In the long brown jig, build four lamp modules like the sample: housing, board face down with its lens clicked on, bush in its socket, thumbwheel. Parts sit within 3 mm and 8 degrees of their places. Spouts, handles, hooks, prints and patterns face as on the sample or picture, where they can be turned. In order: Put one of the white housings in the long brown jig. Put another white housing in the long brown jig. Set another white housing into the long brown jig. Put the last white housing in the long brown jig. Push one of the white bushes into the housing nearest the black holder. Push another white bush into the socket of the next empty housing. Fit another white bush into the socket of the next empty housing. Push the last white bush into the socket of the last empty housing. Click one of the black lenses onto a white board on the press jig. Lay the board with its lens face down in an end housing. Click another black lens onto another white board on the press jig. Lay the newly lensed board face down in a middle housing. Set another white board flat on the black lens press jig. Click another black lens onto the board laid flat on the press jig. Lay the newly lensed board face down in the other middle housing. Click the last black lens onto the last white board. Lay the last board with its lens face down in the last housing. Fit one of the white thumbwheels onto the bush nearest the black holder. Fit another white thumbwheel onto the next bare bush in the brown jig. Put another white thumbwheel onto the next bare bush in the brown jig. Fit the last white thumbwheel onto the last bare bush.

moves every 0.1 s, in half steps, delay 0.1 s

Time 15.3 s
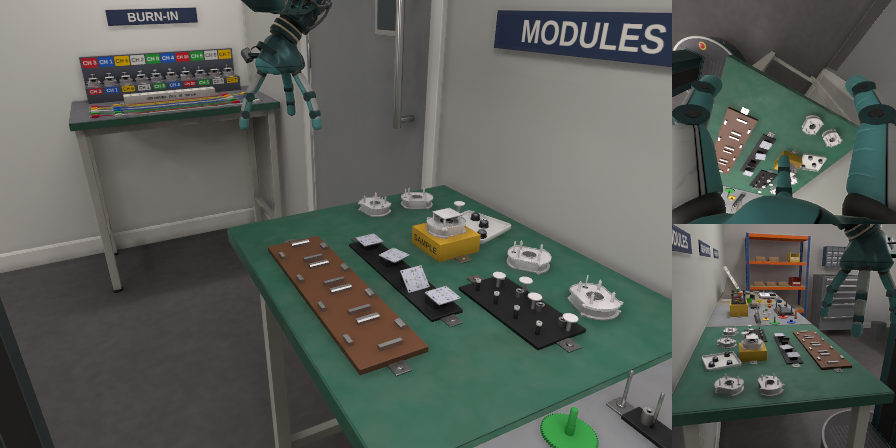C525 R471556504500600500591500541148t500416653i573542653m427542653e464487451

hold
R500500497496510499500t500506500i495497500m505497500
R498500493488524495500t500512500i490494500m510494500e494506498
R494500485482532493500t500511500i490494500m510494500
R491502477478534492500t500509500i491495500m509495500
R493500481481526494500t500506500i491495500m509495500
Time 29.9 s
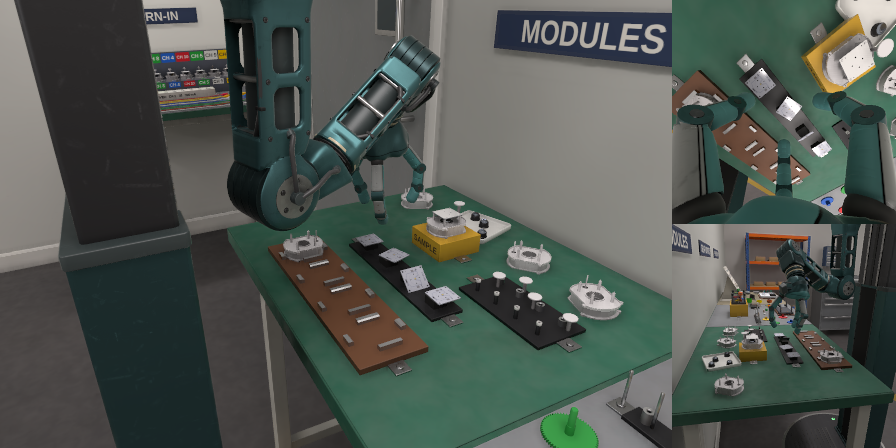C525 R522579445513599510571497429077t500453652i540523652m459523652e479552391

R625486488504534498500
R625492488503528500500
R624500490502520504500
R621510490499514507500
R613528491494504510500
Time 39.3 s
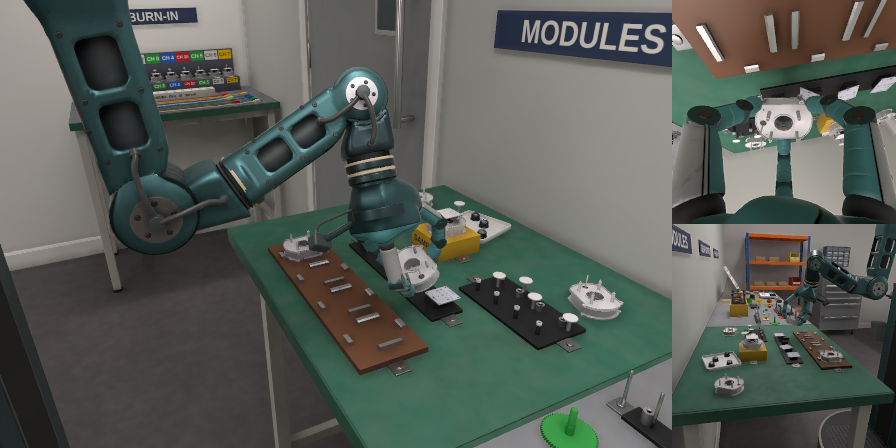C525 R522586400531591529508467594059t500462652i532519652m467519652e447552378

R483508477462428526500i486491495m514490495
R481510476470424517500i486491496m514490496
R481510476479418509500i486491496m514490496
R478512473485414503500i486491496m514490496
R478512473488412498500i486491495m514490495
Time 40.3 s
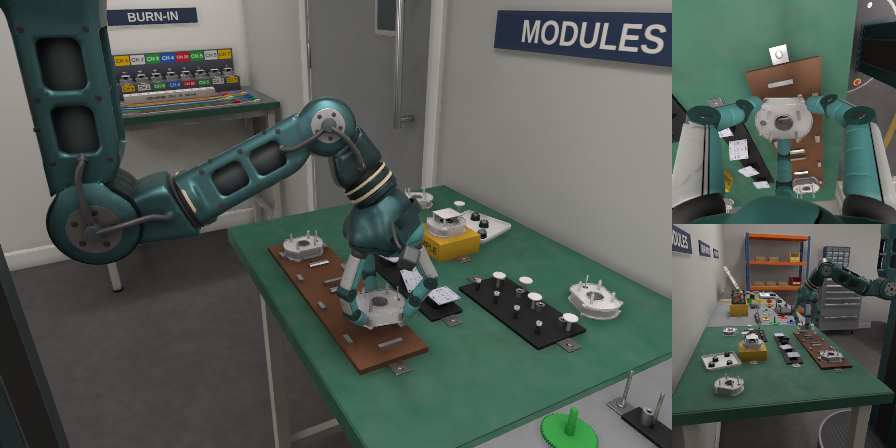C525 R511593387500600503403499524059t500462652i532519652m467519652e434552373

R495520493496480499500i486491495m514490495
Ri486491495m514490495
R498504499i486491495m514490495
Ri486491496m514490496
Ri486491496m514490496
Ri486491496m514490495
Ri486491495m514490495
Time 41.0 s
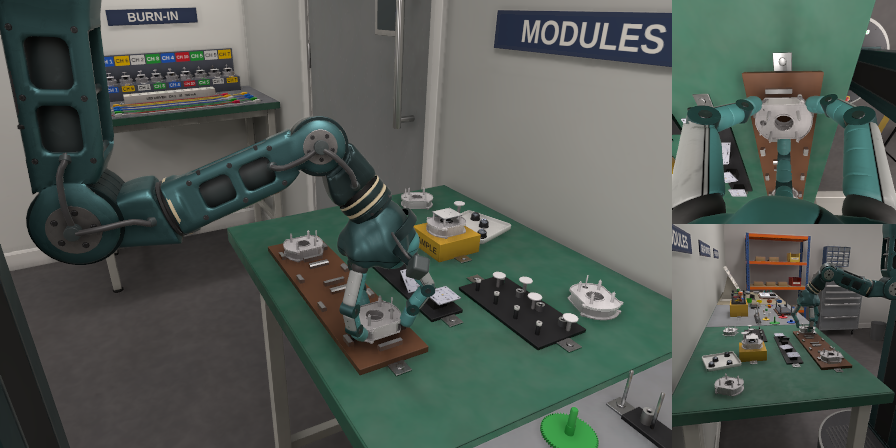C525 R510596386500600501401500511059t500462652i532519652m467519652e429551372

Ri486491495m514489495
Ri486491495m514490495
Ri486491496m514489495
Ri486491496m514489495
Ri487491496m514489495
R502502501i486490495m514489495
R502506501i486490495m514489495
R502512501i486490495m514489495
R500514500i486490495m514489495
R500512500i487490496m514489495
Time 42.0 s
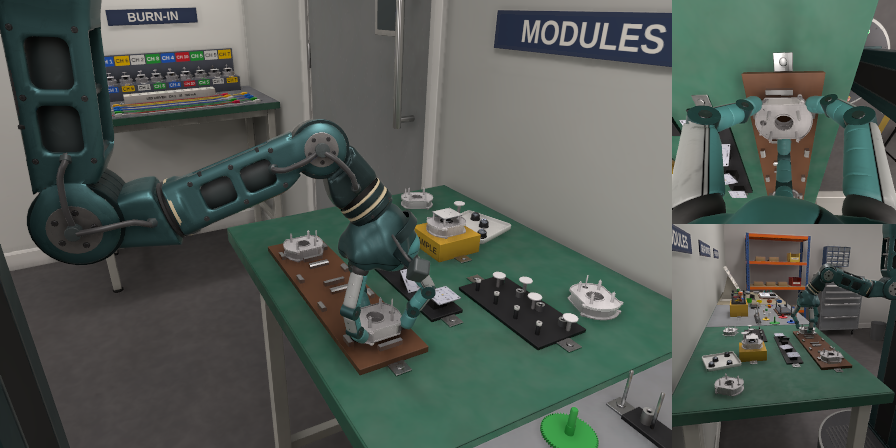C525 R510597386500600501401500511059t500462652i532519652m467519652e430551372

R500508500i487490496m514489495
R500504500i487490496m514489495
Ri486490495m514489495
Ri486490495m514489495
Ri487490495m514489495
Rt500508498i490493497m511492497
Rt500503499i497497499m504497499
Rt500499500i501500500m499500500
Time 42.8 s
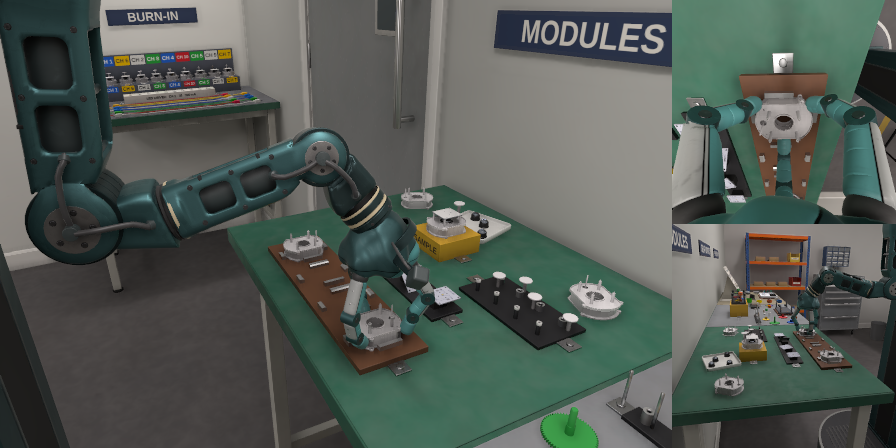C525 R510599386500600501401500511059t500462652i532519652m467519652e429551372

Rt500499500m499501500
Rt500498500i501501500m499501500
Rt500498500i502501500m498501500
Rt500495500i505503500m496502500
hold
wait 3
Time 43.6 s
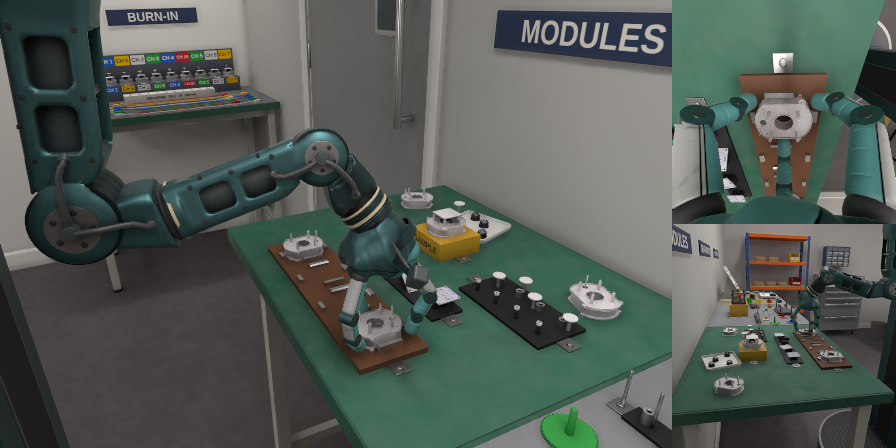C525 R510599386500600501401500511072t500455652i539522652m461522652e429551372

R500492500
R500482500
R500470500
R500462500
R500466500
R500476500
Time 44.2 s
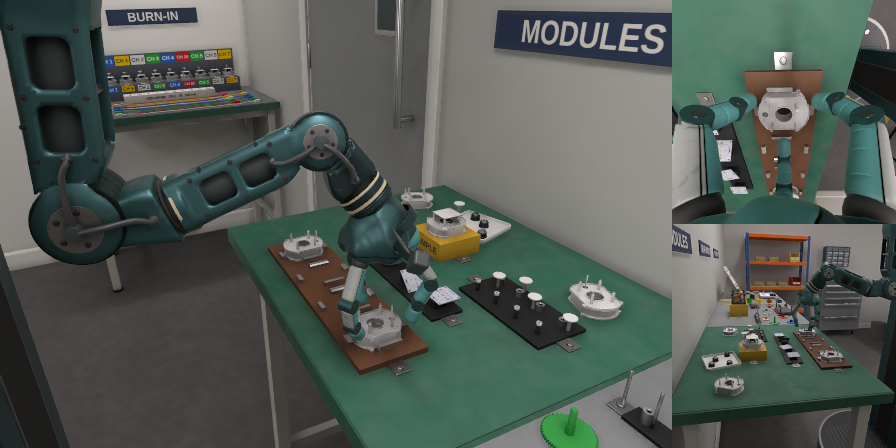C525 R510593386500600501401500511073t500455652i539522652m461522652e430552373

R500488500
hold
hold
hold
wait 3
R500488500t500498501i502501501m498501501
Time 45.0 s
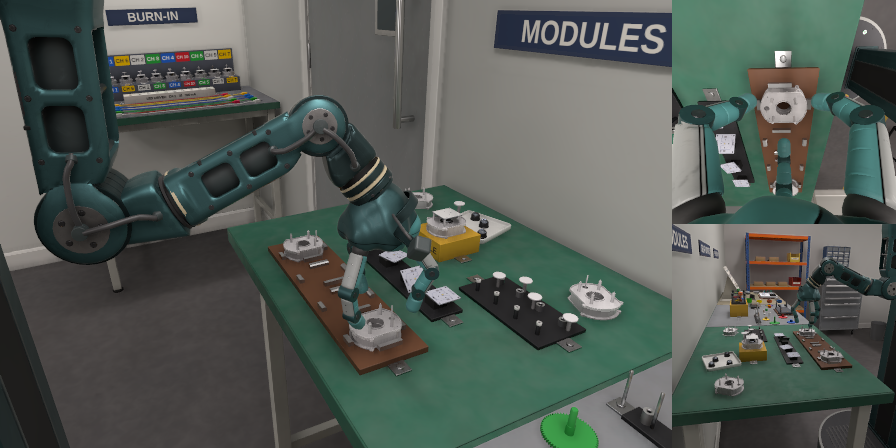C525 R510590386500600501401500511073t500455652i539522652m461522652e431552373

R500480500
R500484500t500498500
R499494502500498500500
hold
hold
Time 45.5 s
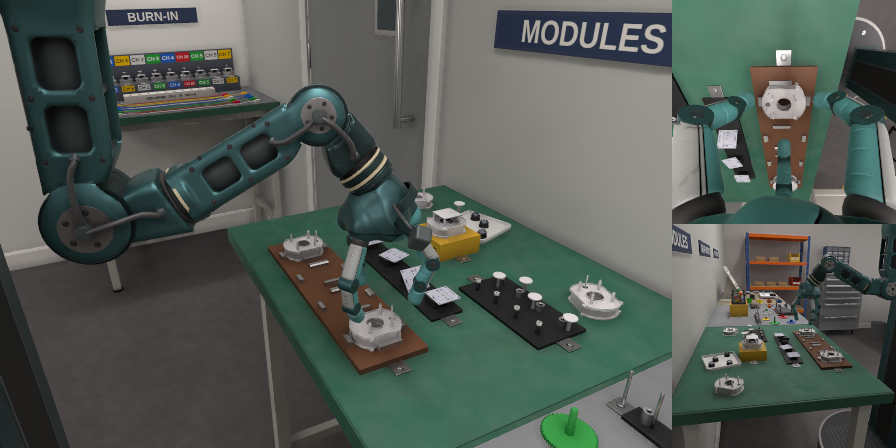C525 R510587386500600501401500510077t500453652i541523653m459523653e432552373

B500500499
B502500491
B505500475
R501502498 B509500457
R502502497 B511499443
R502500497500502500500 B513499434
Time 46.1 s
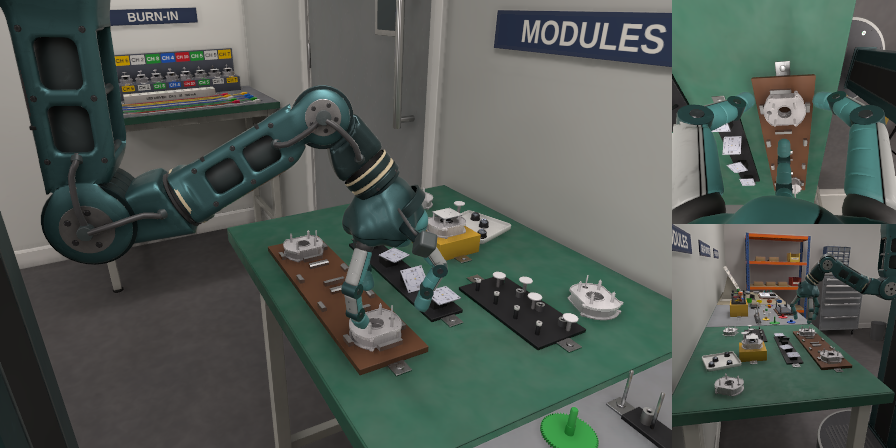C525 R513587381501600500401501517077t500453652i541523653m459523653e434552373

B514499431
R500500500 B513499435
B511499444
B509500457
B506500473
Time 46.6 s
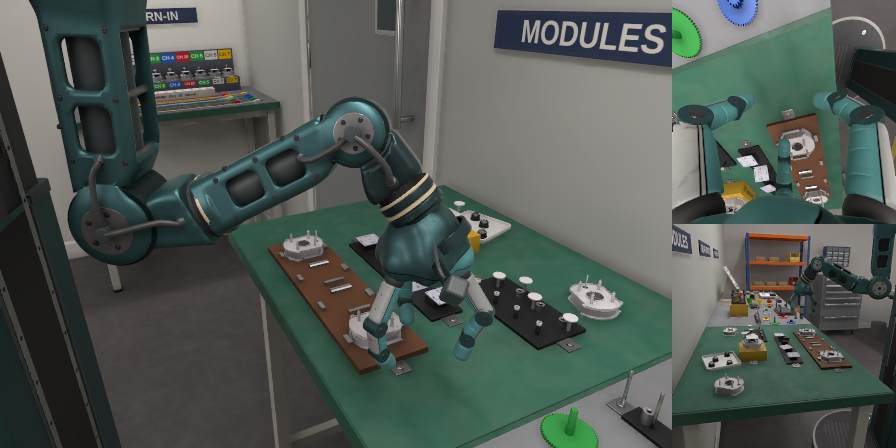C525 R520588361501600500408500540077t500453652i541523653m459523653e441552372

hold
R499500502
hold
hold
hold
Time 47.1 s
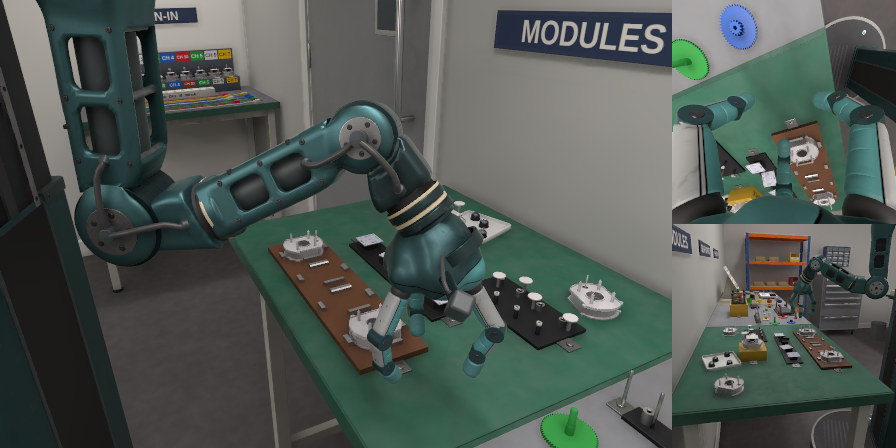C525 R521588357501600500410501544077t500453652i541523653m459523653e443552372

hold
R515498510500494500500
R534496523500488500500
R561494542500480500500
R585494557500472500500
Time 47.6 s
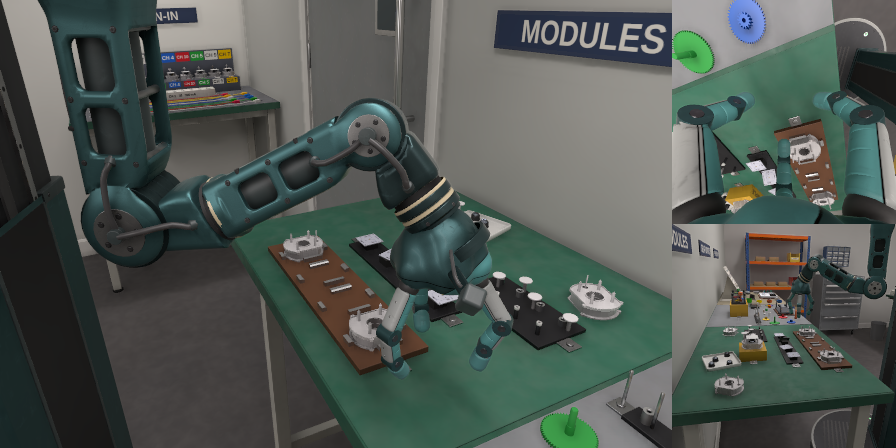C525 R524587359501600500409501540077t500453652i541523653m459523653e446552371

R601494567500470500500
R606496571500470500500
R607498574500474500500
R605500573500476500500
R606504571501478498500
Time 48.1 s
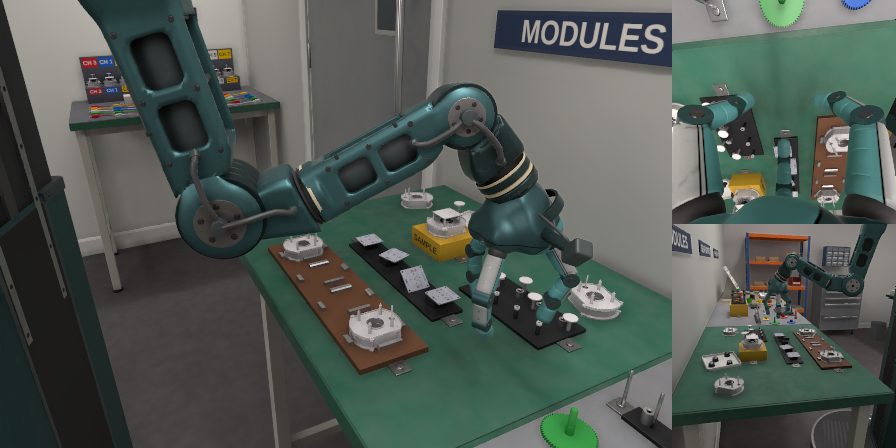C525 R550586377500600500401500516077t500453652i541523653m459523653e470550373

R606508571501480498500
R606510571503482499500
R605512569503482499500
R594518563501484498500
R582522554501488498500
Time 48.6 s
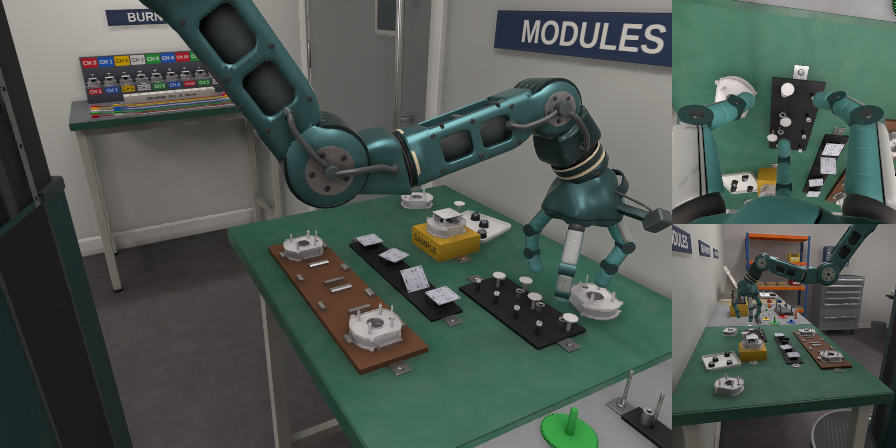C525 R578588396499600500400499497077t500453652i541523653m459523653e497538381

R556520538501492498500
R535514521
R514510507
hold
hold
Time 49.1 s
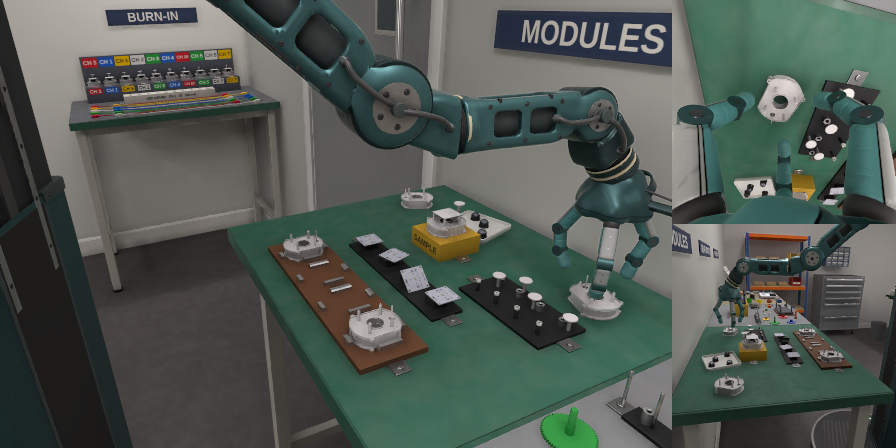C525 R591593405499600500400499491077t500453652i541523653m459523653e511526387

hold
hold
hold
hold
R500510500
R500520500500498500500
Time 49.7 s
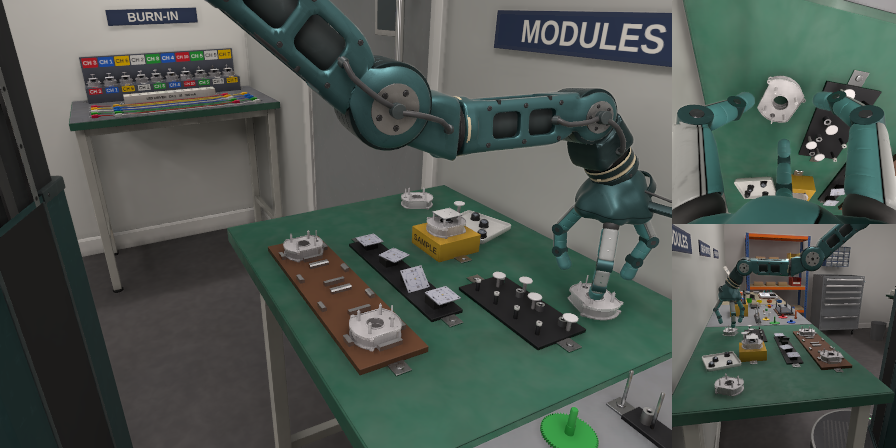C525 R591593405500600500400500491077t500453652i541523653m459523653e510526386

R500532500
R502538501
R500534500
R500522500
R500510500
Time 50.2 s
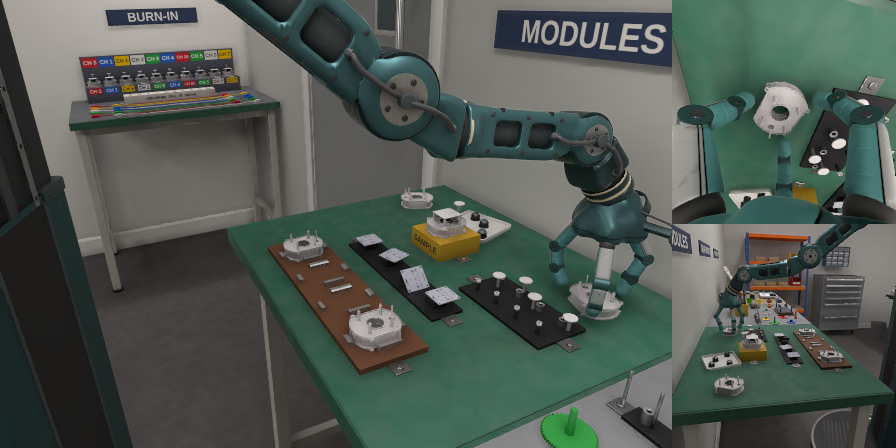C525 R591600405500600500400500490077t500453652i541523653m459523653e513524387

hold
hold
Rt500503500i497498499m503498499
Rt500508500i493496499m507496499
Rt500512500i489494500m511494500
Rt500511500i490494500m509495500
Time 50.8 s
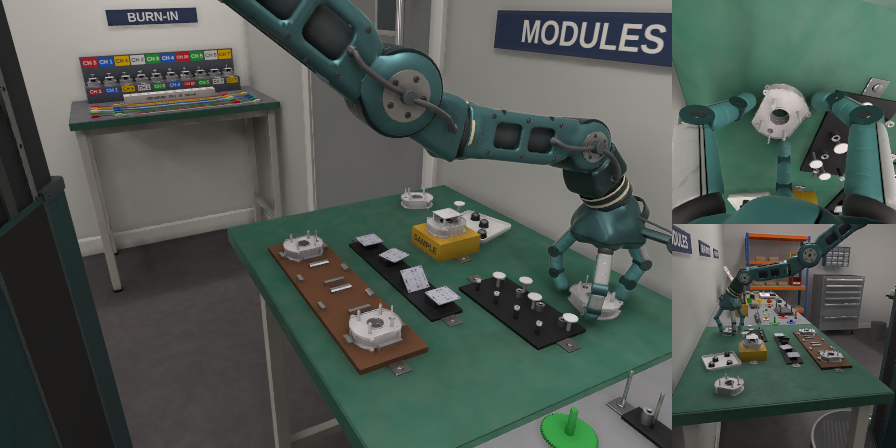C525 R591602405500600500400500490071t500456652i538522652m462522652e513523387

Rt500503499i496498499m504498499
Rt500506498i490494497m510494497
Rt500512496i484491494m516491494
hold
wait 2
R500490500
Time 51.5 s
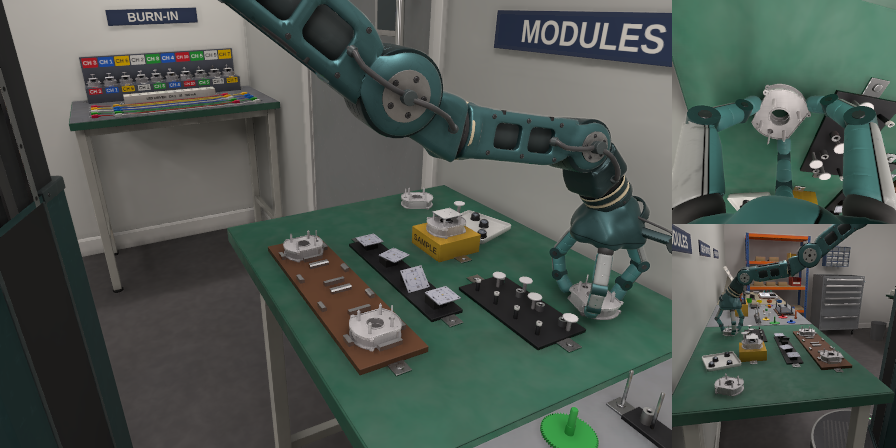C525 R591602405500600500400500490059t500462652i533519652m467519652e513523387

R502478501
R500462500
R500452500
R498458499
R498470499
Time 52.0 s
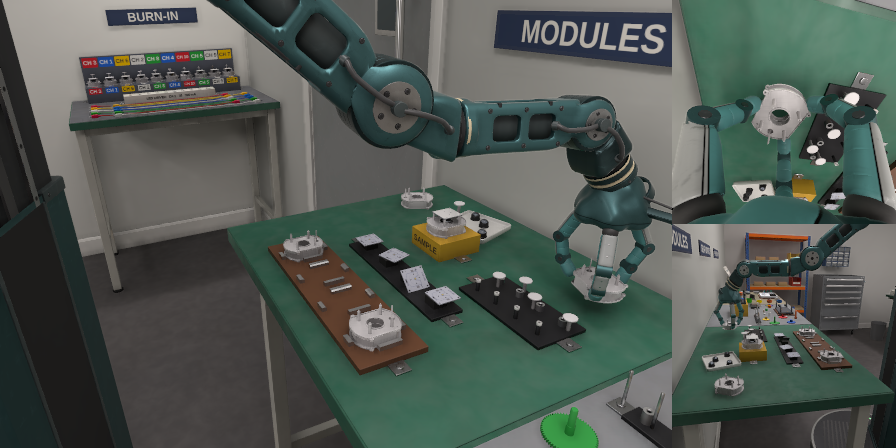C525 R591594405500600500400500490059t500462652i533519652m467519652e511526386

R498486499
R500496500
hold
hold
B499500501
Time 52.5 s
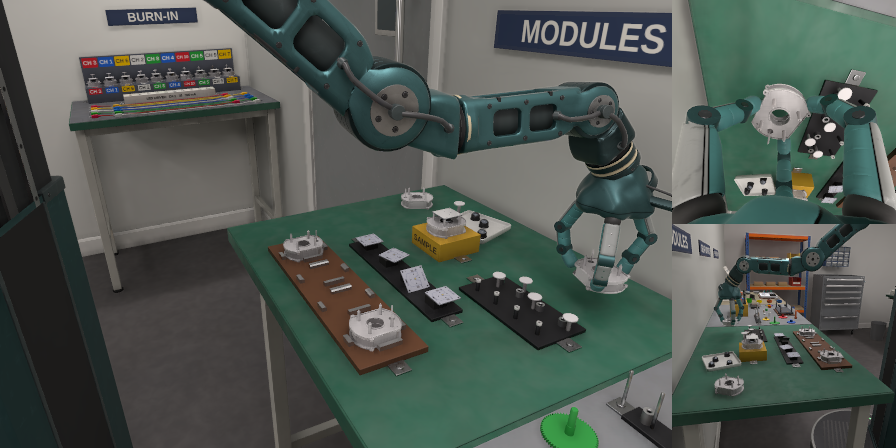C525 R591591405500600500400500490059t500462652i533519652m467519652e510526386

B491500508
B476500520
B460499534
R488492502 B450498545
R488490503 B448498547
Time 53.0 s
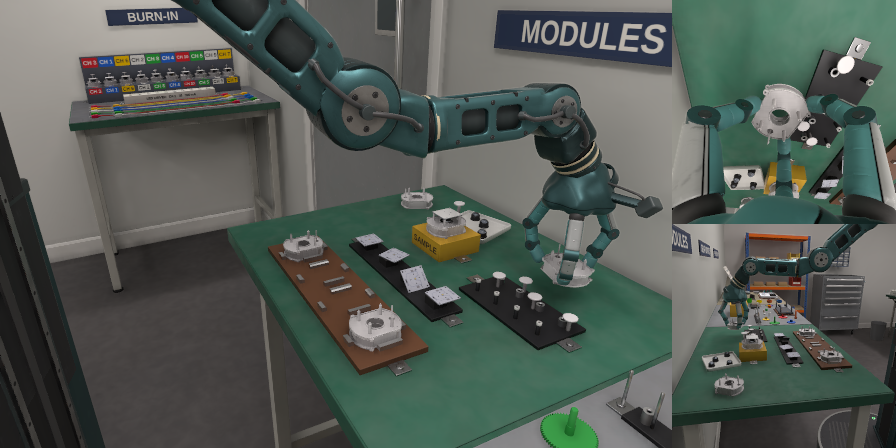C525 R578592414499600500401499484059t500462652i533519652m467519652e501526389

B453498541
B464499531
B480499517
R511508497
hold
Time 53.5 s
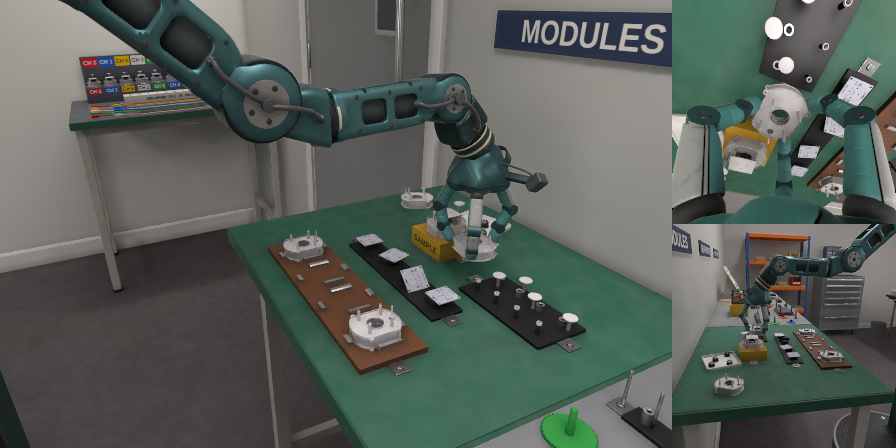C525 R551590428500600500404500473059t500462652i533519652m467519652e476526395

hold
hold
hold
hold
hold
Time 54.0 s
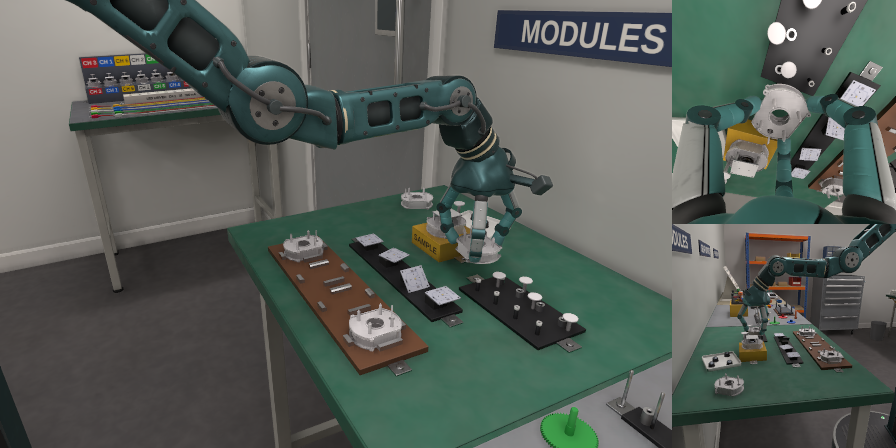C525 R553591427500600500404500473059t500462652i533519652m467519652e476526395

hold
hold
hold
R489494496500506500500
R477488491500518500500i485490495m514490495
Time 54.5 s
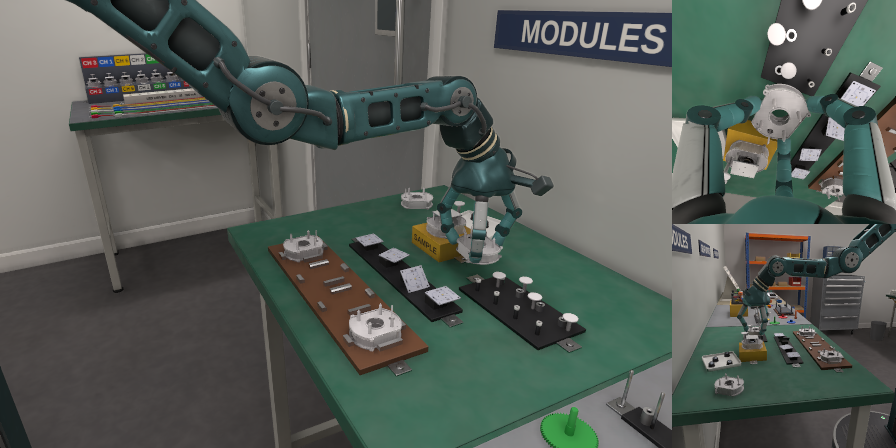C525 R553591427500600500404500474059t500462652i533519652m467519652e476526395

R454484484500536500500i485490495m514490495
R430480477500554500500i485490495m514490495
R407482469500568500500i486490495m514490495
R396484464500578500500i486490495m514490495
R391492461499584502500i486490495m514490495
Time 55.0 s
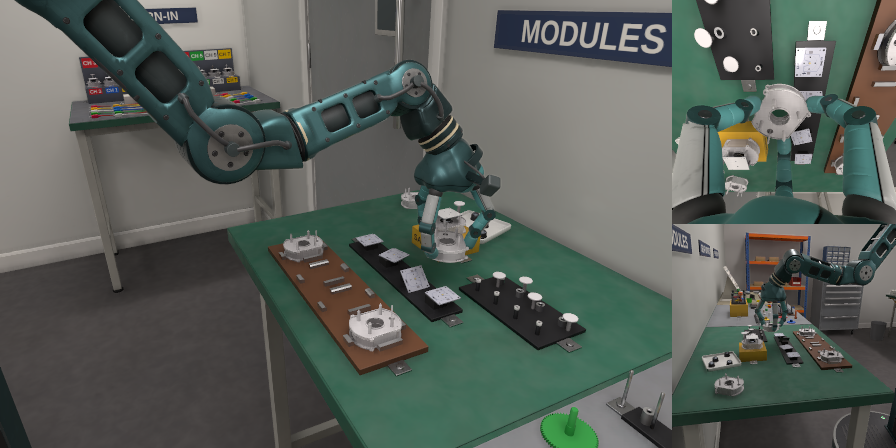C525 R536586421501600501401500517059t500462652i533519652m467519652e463537392

R391502461499586502500i486490495m514490495
R392514462499584502500i486490495m514490495
R394524463498580503500i486490495m514490495
R409536470498568503500i486490495m514490495
R428542476499554502500i486490495m514490495
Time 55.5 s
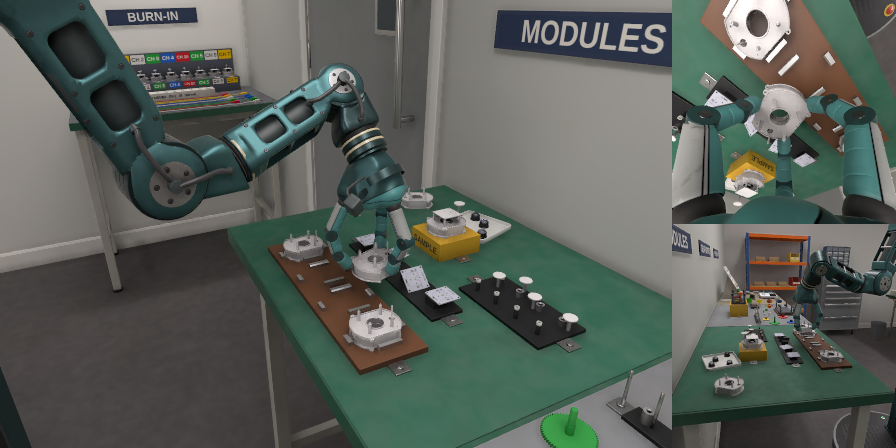C525 R508589412501600501439500579059t500462652i533519652m467519652e446546388

R454536484499534502500i486490495m514490495
R477526491499516502500i486490495m514490495
R492514498501506503500i486490495m514490495
R498506499i486490495m514490495
R500500500499500502500i486490495m514490495
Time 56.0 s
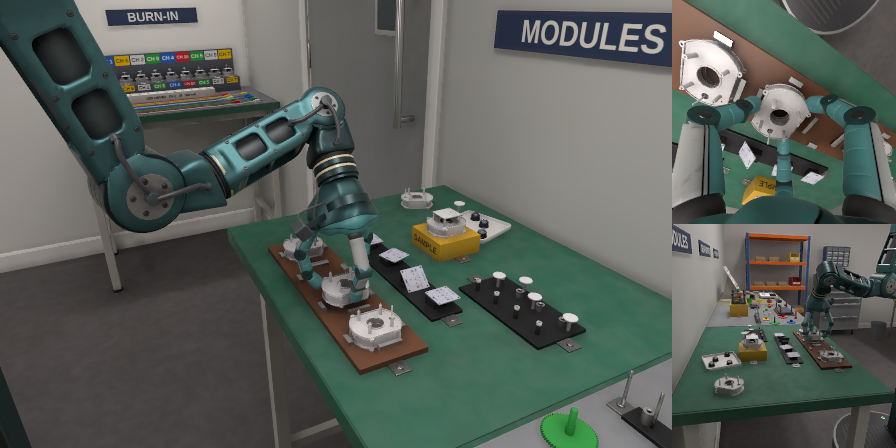C525 R499596409500600501458500591059t500462652i533519652m467519652e440548384

Ri486490495m514490495
Ri486490495m514490495
Ri486490495m514490495
Ri486490495m514490495
Ri486490495m514490495
Ri486490495m514490495
Ri486490495m514490495
Ri486490495m514489495
R502502501i486490495m514489495
R502504501i486490495m514489495
R503508499i486490495m514489495
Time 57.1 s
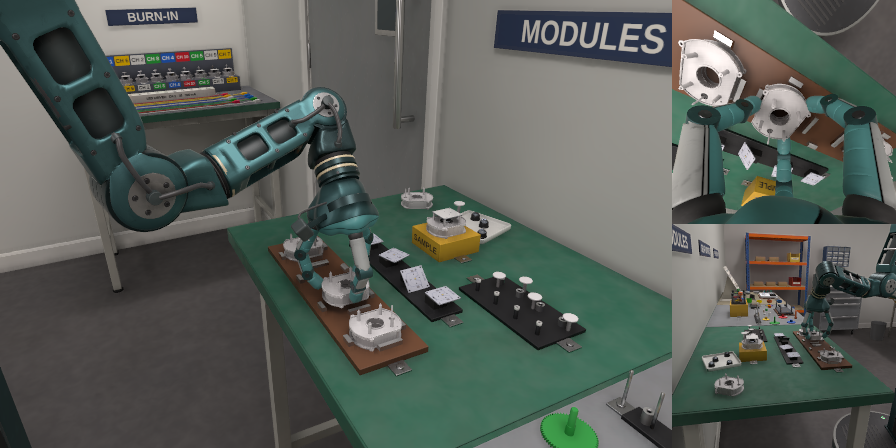C525 R500596409500600500458500591059t500462652i533519652m467519652e441548385

R503512499i486490495m514489495
R500512500i486490495m514489495
R500510500i486489495m514489495
R500508500i486489495m514489495
R500506500i486489495m514489495
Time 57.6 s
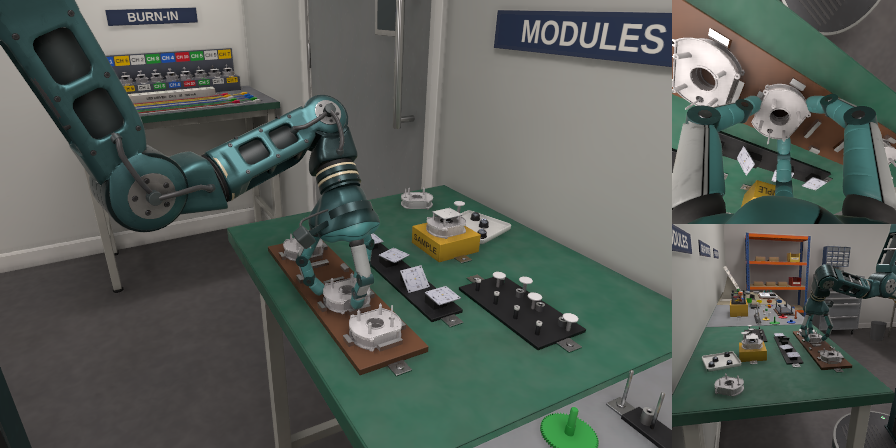C525 R500599409500600500458500591059t500462652i533519652m467519652e441548385

Ri486489495m514489495
Ri486489495m514489495
Ri486489495m514489495
Ri486489495m514489495
Rt500509498i489492497m510492497
Rt500503499i496497499m504497499
Rt500499500i501500500m499500500
Rt500499500i501501500
Rt500498500i501501500m499501500
Rt500498500i502501500m498501500
Rt500495500i505503500m495503500
Rt500496500
Ri503502500
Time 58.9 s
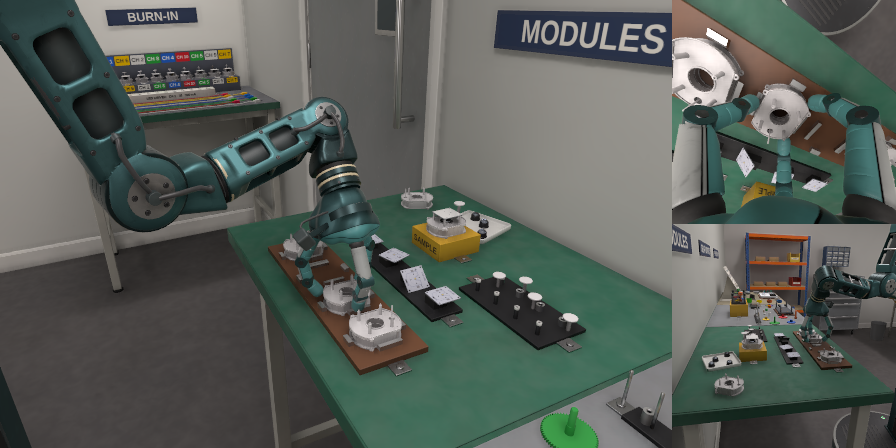C525 R500600409500600500458500591067t500458652i536521652m464521652e441548385

hold
R500498500
R500492500
R500482500
R500470500501498498500
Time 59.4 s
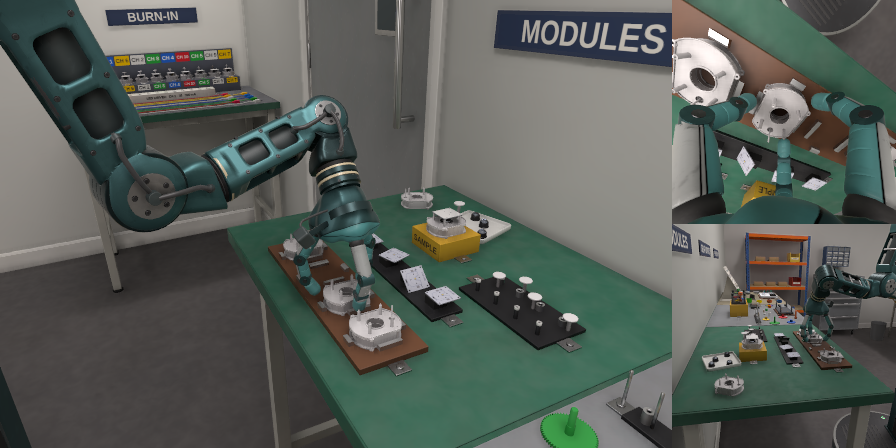C525 R500598409500600500458500591073t500455652i539522652m461523652e441548385

R500462500
R498466499
R500476500
R500488500
hold
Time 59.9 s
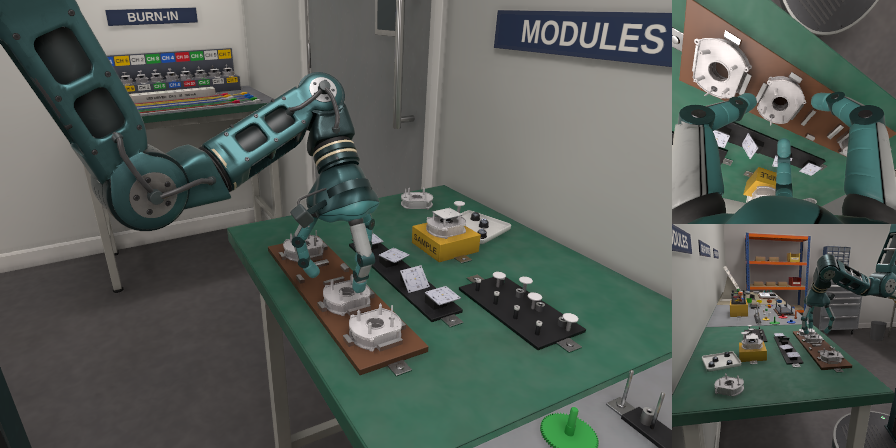C525 R500591409501600501457500590073t500455652i539522652m461523652e441548385

hold
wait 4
R500488500502496497500t500498500i502501500m498501500
R500476500503492495500
R498460499503488490500
R497450498505488487500
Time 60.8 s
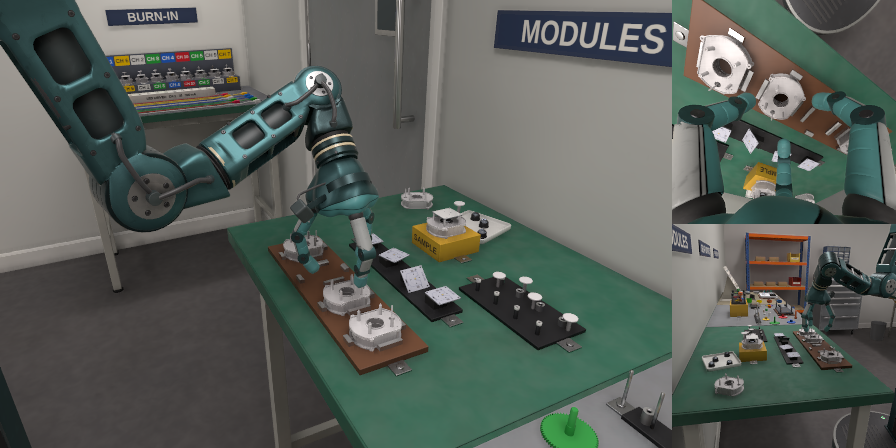C525 R500588409503600502455500589076t500454652i540523652m460523652e440548384

R498454499504490489500
R500468500502492492500
R500484500
R500496500501498498500
R500500500
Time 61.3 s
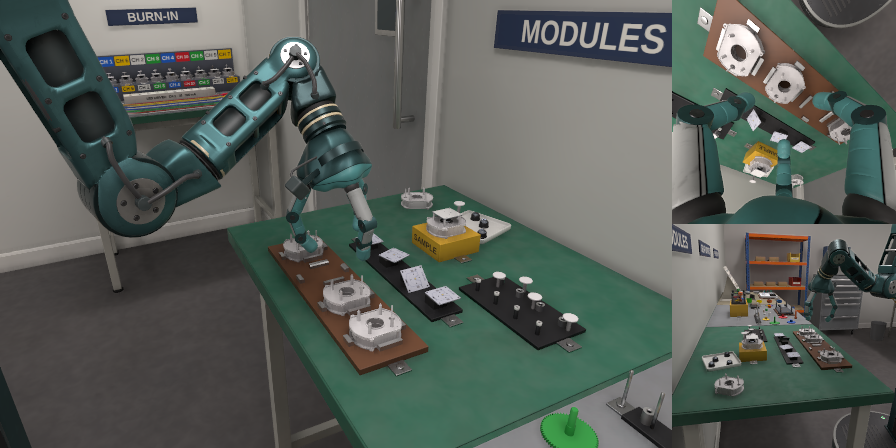C525 R500578409511599505447501585077t500453652i540523652m459523652e438549383

hold
B501500500
B510500500
B525500500
B538500505
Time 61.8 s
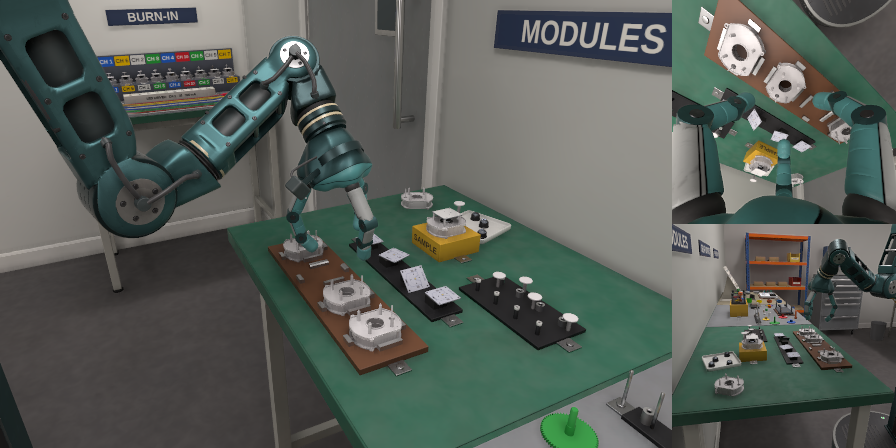C525 R501578408512599506448501585077t500453652i540523652m459523652e439549383

B540501510
B532501510
B517501509
B510501513
B517501521
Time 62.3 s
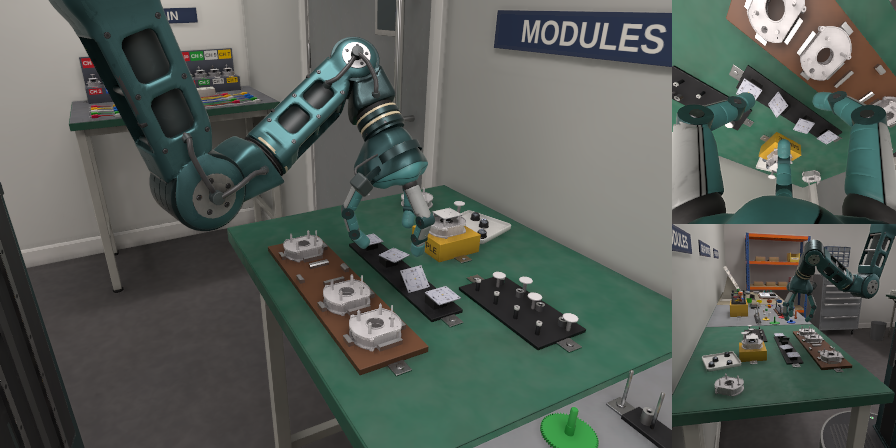C525 R519579413510599505448501585077t500453652i540523652m459523652e455549387

B532502534
B546503549
R521510509 B556504559
B561505564
B562505565
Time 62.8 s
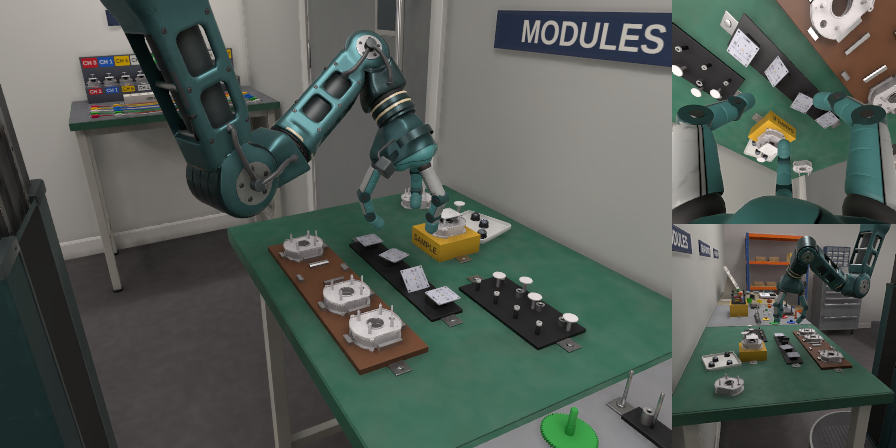C525 R528578430510599507437501578077t500453652i540523652m459523652e469549397

B558505560
B551504551
B540503540
B527502525
B512502510
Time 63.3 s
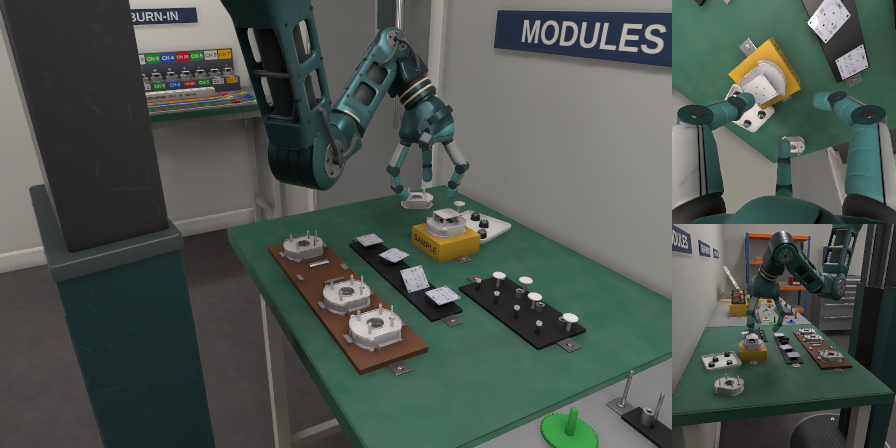C525 R539578460509599509423501564077t500453652i540523652m459523652e489549417

R495496494
hold
hold
hold
hold
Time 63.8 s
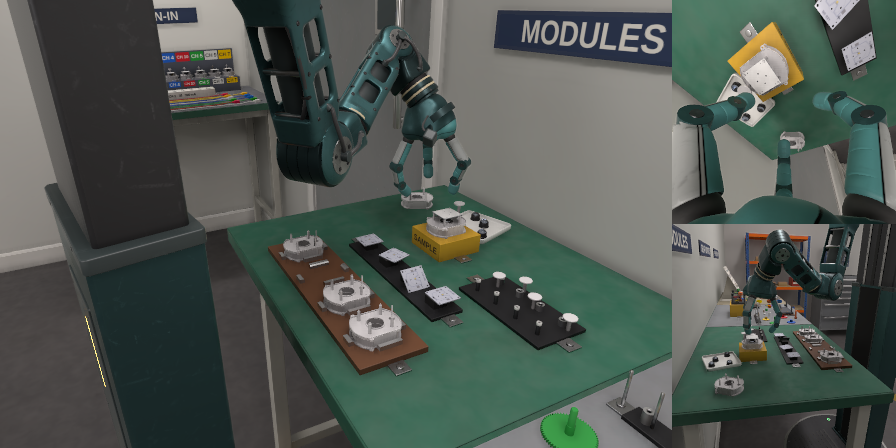C525 R540578464509599509421501562077t500453652i540523652m459523652e491549419

hold
hold
hold
hold
hold
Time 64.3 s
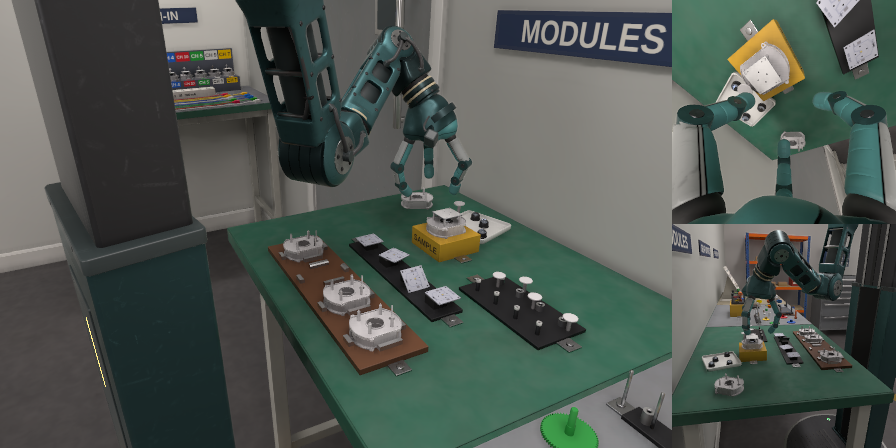C525 R541578465508599509421501561077t500453652i540523652m459523652e491549419

R502496509507506496500 B500500500
R500490516519516492500
R498486525536530491500
R500486534551544492500
R501490538557554497500
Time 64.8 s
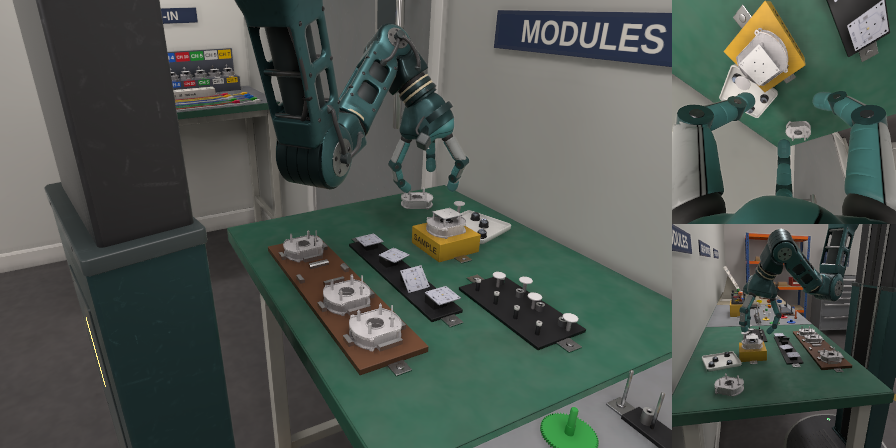C525 R541577467513598518426498568077t500453652i540523652m459524652e490550417

R502498537559558506500
R502504537557562516500
R502508534553564521500
R500510531550566526500
R499512530547566532500
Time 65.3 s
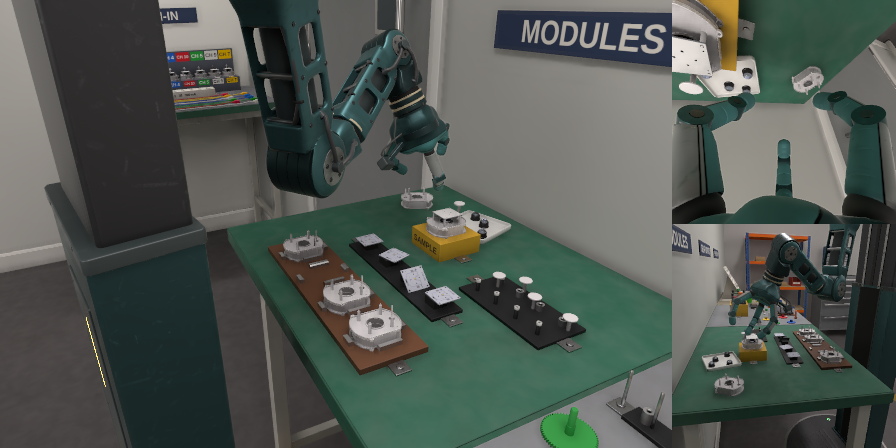C525 R541576479530578554475452584077t500453652i540523652m459524652e488551412

R501512530540568537500
R501512530536570540500
R501512530530570546500
R503514532525570549500
R504512530518570553500
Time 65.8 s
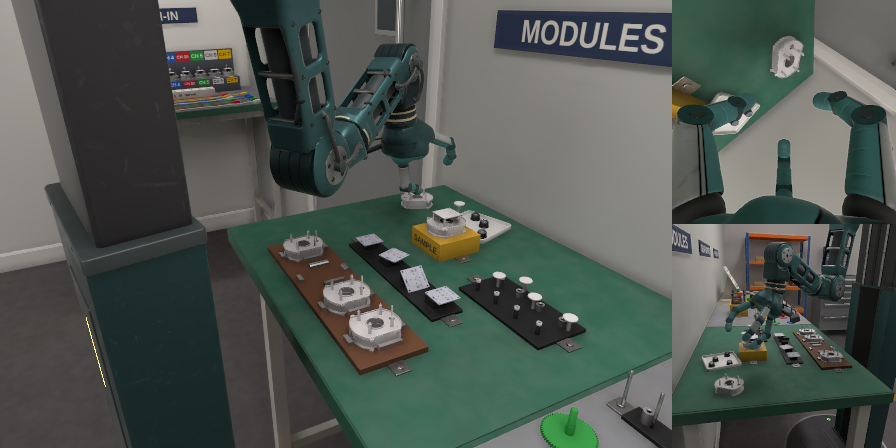C525 R541579486542570558536428560077t500453652i540523652m459524652e489550414

R503512532509570555500
R503512532500570557500
R504514533491568559500
R505514535480560558500
R507514533470552555500
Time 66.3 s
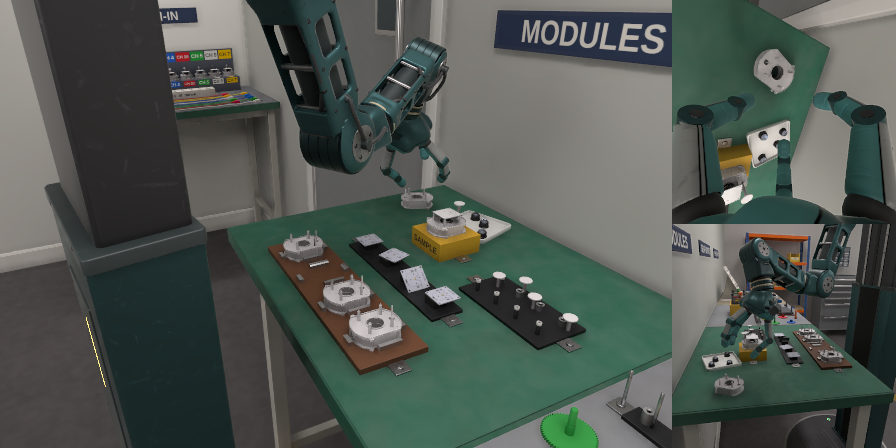C525 R542583495534587535592462507077t500453652i540523652m459524652e500546426

R507516533467542548500
R505518535469536538500
R502524537479540528500
R501530538488548517500
R501530533495546509500
